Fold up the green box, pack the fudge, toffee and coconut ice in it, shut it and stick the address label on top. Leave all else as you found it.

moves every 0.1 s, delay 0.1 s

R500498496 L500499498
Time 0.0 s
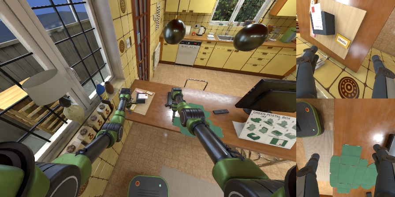C548 R554699384500600500507500600126t500425646i512574647m488574647e553613320 L452697408503588548494548412126t500575645i512426647m488426647e446634309

hold
hold
hold
L500499499
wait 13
R499498496500502500500t500501500i500499500m500499500 L500499497500499500500t500499500i500501500m500501500
R493502493500509499500t500503501i500498501m500498501 L502501490499496498500t500497501i500502501m500502501
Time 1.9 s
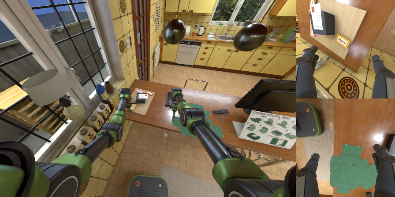C548 R554699384500600500507500600126t500425646i512574647m488574647e553612320 L452697408503588548494548412126t500575645i512426647m488426647e446634309

R487507489499519498500t500512504i500491503m500491503 L504503481498491495500t500491503i500507502m500507502
R479512484498528496500t500506500i500493500m500493500 L507506468497484491500t500495500i500505500m500505500
R474515480497535495500t500504500i500499500m500499500 L509508456496477489500t500493499i500508499m500508499
R470517477496539495500t500509502i500493502m500493502 L511510444495472486500t500497500i500499500m500499500
R469517474496541495500t500501499i500498499m500498499 L512511436493468485500t500489502i500508502m500508502
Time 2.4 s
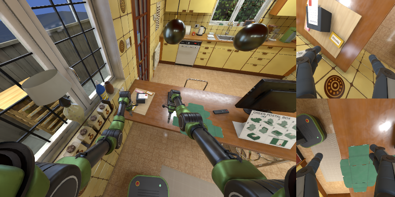C548 R547704380504600497538501592117t500433647i512568648m488568648e552618316 L455699397503589545516544412115t500567646i512434647m488434647e445640302

R467516468496542495500t500507498i500492498m500492498 L513511430491466484500t500496499i500505499m500505499
R465515460497541495500 L513511427490465484500t500492499i500509499m500509499
R463513450500540496500t500507498i500492498m500492498 L512510427488465486500t500494498i500507498m500507498
R462509442502539498500t500510500i500489500m500489500 L511509428487466487500t500491499i500510499m500510499
R461505433505539500500t500512500i500488500m500488500 L510508428486467488500t500490500i500511500m500511500
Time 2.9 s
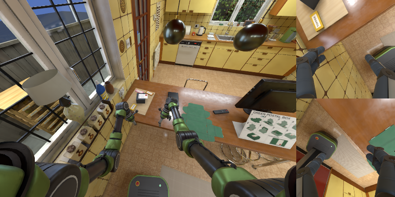C548 R533711366507599490582499557097t500443646i512557646m488557646e549637299 L460704369502594535563525427096t500556646i512443647m488443647e443653278

R460501428507539501500t500512498i500487498m500487498 L510509426485466489500t500489498i500512499m500512499
R463498429507537502500t500511493i500488493m500488493 L509509425483465490500t500489494i500512494m500512494
R467496435507534503500t500512488i500487488m500487488 L509508426482465491500t500491495i500506498m500506498
R474496448506527503500t500511488i500490490m500490490 L508508431482467492500t500486498i500511499m500511499
R481497461505521503500t500510498i500494499m500494499 L507507438484470493500t500496494i500505493m500505493
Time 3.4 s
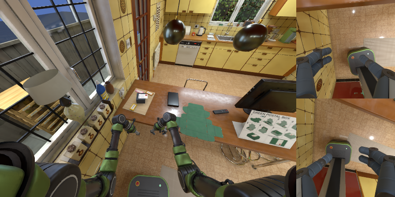C547 R518711340503600497600498508057t500462638i512536638m488536638e548657261 L463708340504599515593502463065t500541641i512459643m488459643e442659255

R489498476503513502500t500503494i500497494m500497494 L505506450486476494500t500498493i500509487m500509487
Rt500504498i500497498m500497498 L504505461489481496500i500503490m500503490
R498499495t500497498i500502498m500502498 L502503476493488498500t500498493i500501493m500501493
Rt500501499i500500499m500500499 L501501487t500496494i500501497m500501497
Rt500509496i500494497m500494497 Lt500495499i500503499m500503499
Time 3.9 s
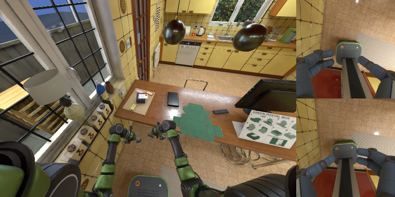C547 R514711332500600500600500493047t500467632i512532634m488532634e550659247 L465710323508600500599492492050t500535633i512468632m488468632e441659238

Rt500500499i500501500m500501500 Lt500499498i500501499m500501499
Rt500505497i500496498m500496498 Lt500499499
Rt500495500i500502499m500502499
Lt500500499
Rt500496500
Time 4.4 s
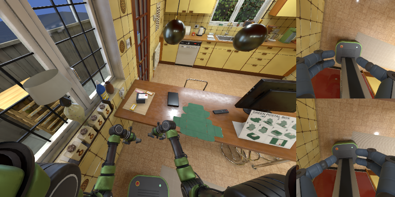C548 R514710332500600500600500493041t500471629i512529631m488529631e550659247 L465710322508600499599492493045t500532630i512469630m488469630e441659237

R500500499
L500499498
hold
hold
R500499498
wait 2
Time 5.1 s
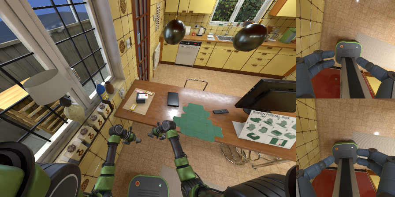C548 R514711332500600500600500493046t500468629i512531631m488531631e550659247 L465710322508600499599492493046t500532629i512469630m488469630e441659237

B501499500
B504494498
B508486495
B513478491
L505500501 B518470489
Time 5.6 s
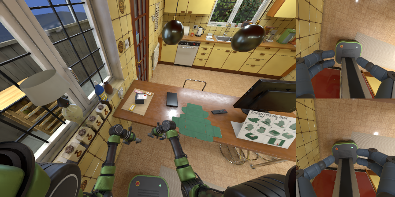C547 R515710332501600500600499493046t500468629i512531631m488531631e551659247 L466710322509600500599491493046t500532629i512469630m488469630e442659237

B523463486
B526456484
B529451482
B531447481
B533444479
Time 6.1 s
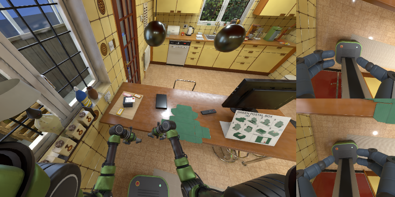C548 R514711332500600500600500493046t500468629i512531631m488531631e548659245 L466710322508600499599492493046t500532629i512469630m488469630e439659235

B534442479
B535441478
L501499499 B534441478
B533443479
B532446480
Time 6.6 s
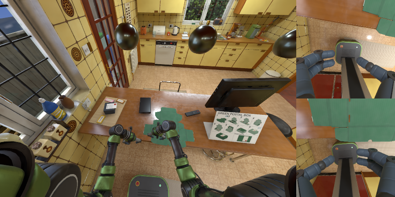C548 R514711331500600500600500493046t500468629i512531631m488531631e547659245 L465710321508600499599492493046t500532629i512469630m488469630e438659234

B531449481
B528453483
B524459485
B520467487
B516474490
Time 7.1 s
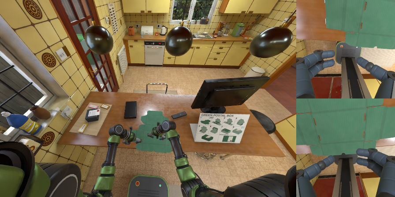C548 R513711331500600500600500493046t500468629i512531631m488531631e547659245 L465710321508600499599492493046t500532629i512469630m488469630e438658234

B511481493
B506489496
hold
hold
B500500500
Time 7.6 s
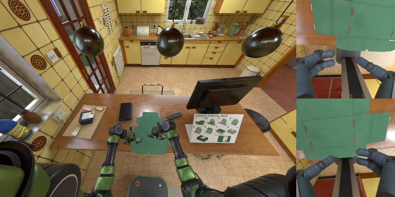C548 R513710331500600500600500493046t500468629i512531631m488531631e549659246 L464710321508600499599492493046t500532629i512469630m488469630e440658236

R500503500e500504501 L500504500e500504502
R501512500e500511501 L501511501e500512501
R502521500e500520501 L502520500e500520501
R501528499e500525500 L501527499e500525500
R500530499e500527500 L500530498e500527500
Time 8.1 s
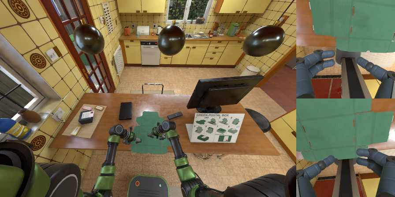C548 R514711332500600500600500493046t500468629i512531631m488531631e550658246 L465711322508600499599492493046t500532629i512469630m488469630e441658237

R499528498e500527500 L499529498e500527500
R499522499e500527501 L499522499e500527501
R500513499 L500513499
hold
hold
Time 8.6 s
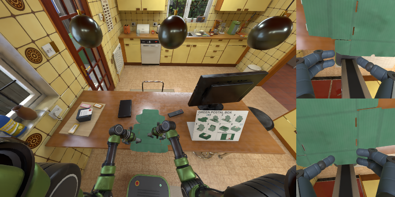C548 R514711332500600500600500493046t500468629i512531631m488531631e550658246 L465710322508600499599492493046t500532629i512469630m488469630e442658237

hold
hold
R493517502502500500500 L495518498
R485534506504500500500 L490536498
R480548509506499500500 L486551498500499500500
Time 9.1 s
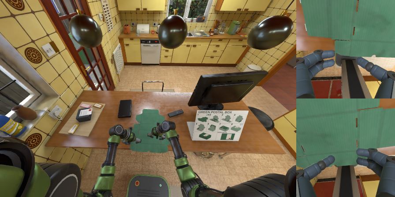C547 R513713332500600501600500493046t500468629i512531631m488531631e550659247 L465713322508600499599492493046t500532629i512469630m488469630e441659237

R479550509506499500500 L486554498
R485544506 L490545498
R492535503503500500500 L495532498
R497522500 L500517498
L503507498
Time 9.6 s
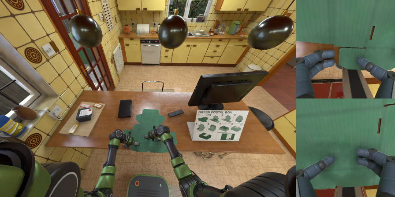C548 R506730336500600506600500494045t500469628i512531631m488531630e549659250 L461731321509600499599491494046t500532629i512469630m488469630e442659238

L508505498
Rt500498502 L511504498m500499502
L510502499499500498500t500501501i500500502
Rm500499502 L507499499499500497500
Rt500497503 L505492499499500495500t500502501i500499502
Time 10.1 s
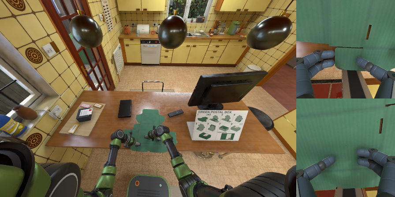C547 R506731337500600507600500494045t500469628i512531631m488532629e549659251 L463731322509600500599491494046t500532629i512469630m488469630e442659239

Rm500499503 L505485499499500494500t500501500m500500502
Rt500497504 L508477499499500492500
Rt500496504 L511473500500500490500i500502500m500502500
L517472499500500489500
Rt500495504m500498503 L522474499499500488500t500499500i500505499m500505499
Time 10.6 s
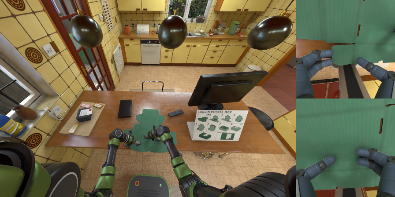C547 R506730337500600507600501494044t500470629i512531631m488532630e549659251 L466724321518598499598482494052t500533629i512464632m488464632e442659238

Rt500494504 L527479499499500487500i500507498m500507498
Rm500497503 L530487498499501487500i500510498m500510498
Rt500493504 L533496498499501486500i500511498m500511498
L533504498499501486500i500509500m500509500
Rt500492503m500497503 L531510499498500486500
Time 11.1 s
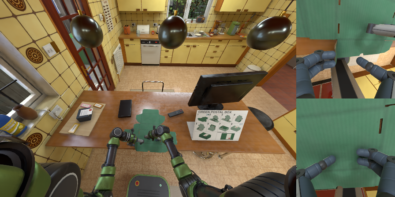C547 R506730337500600507600501494045t500470630i512531631m488532631e549659252 L476715321533594499594467494041t500532629i512474627m488474627e442659238

L527513499498500486500i500497505m500497505
L524513499499500486500i500495504m500495503
L520514499499500486500i500495502m500495501
Rm500500503 L518517499499500486500i500495501m500495500
L515518500499500487500i500496501m500497500
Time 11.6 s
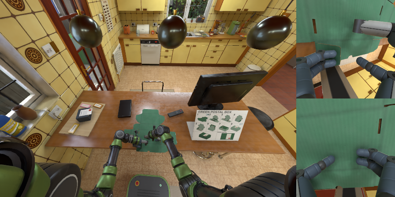C547 R506730337499600507600501494045t500468630i512531631m488530631e548659251 L486720320550586497586450495043t500532629i512472631m488471631e441659239

L510514500500500491500i500496501
hold
Rt500493503m500501503
hold
Li500499500
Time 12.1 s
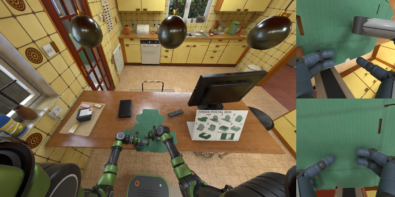C547 R506730337500600507600501494045t500468630i512531631m488530631e548659251 L490724320558582497581442495046t500532629i512468631m488469630e441659242

hold
L494495500499500502500m500499500
L483482501500500508500
Rm500502503 L471475503500500514500i500499500
L463478507501500519500
L462488515501500521500i500500499
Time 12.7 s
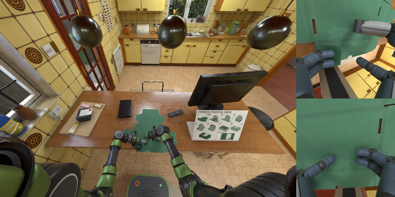C547 R506730337499600507600501494045t500468629i512531631m488530630e548659251 L484719320549587497587450495047t500532629i512468631m488469630e441659240

L466496526501500520500
Rt500492503 L472502539501500517500i500501500
L479505551501500514500
Rm500503503 L483507560500500512500
L486508565500500511500
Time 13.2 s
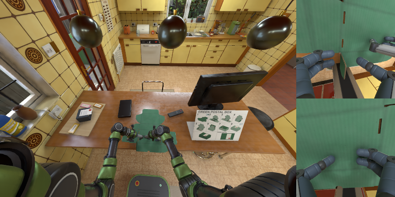C547 R506730337500600507600501494045t500468629i512531631m488530630e548659251 L471718334527596499596473494046t500532629i512469631m488469630e441659248

L486508567501500510500
L486509569501500510500
Rm500503503 L486514562501500509500
Rt500491503 L486522550501500509500
L488527533501500507500
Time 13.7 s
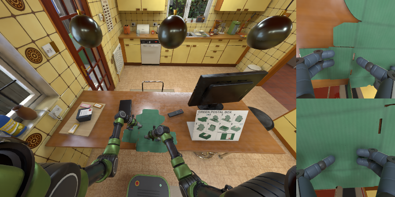C547 R506730336499600507600501494045t500468629i512531631m488531630e548659251 L465723360513599499599487494046t500532629i512469631m488469630e441655275

L492525518
L497519507
Rm500504503 L500511502
L505505500
L509502499
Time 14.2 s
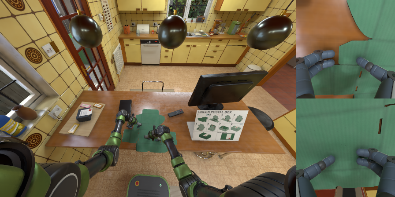C547 R506730336499600507600501494045t500468629i512531631m488531630e548659251 L463731367508600499599492494046t500532629i512469630m488469630e441651286

Rt500490504 L511501499500500499500
L508498499500500498500
L505493499500500496500m500501501
L503487499499500495500
Rm500504504 L505480499499500493500
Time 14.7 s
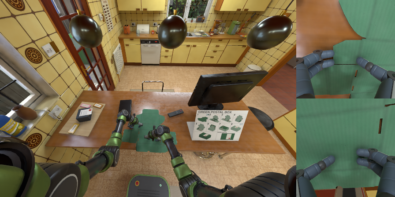C547 R506730336499600507600501494045t500468629i512531631m488531630e548659250 L466729366510599500599490494047t500532629i512468631m488468631e442651285

L508474499499500491500
Rt500489504 L514472499500500489500i500503499m500503499
Rm500504504 L520473498499500488500
L524477498500500488500
Rm500504504 L528484498502500487500i500505499m500506499
